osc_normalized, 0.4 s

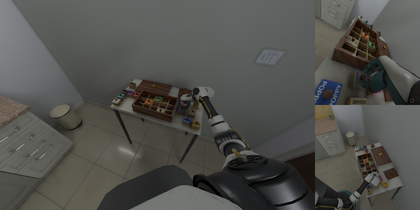R 513 -412 77, 5 3 -100, 82 56 5, 22, tips 15 28 124, 24 65 125, 6 65 125, -10 40 66, -21 39 60. Base. Camera 66 -33 699, 63 -23 -74, -35 -94 0

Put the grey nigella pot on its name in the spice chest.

[0.008, 0.001, -0.084, 0.000, 0.000, 0.000, 0.53, 0.000, 0.000, 0.000, 0.000, 0.000, 0.000, 0.000, 0.000, 0.000, 0.000, 0.000, 0.000, 0.000, 0.000, 0.000, 0.000, 0.000, 0.000]
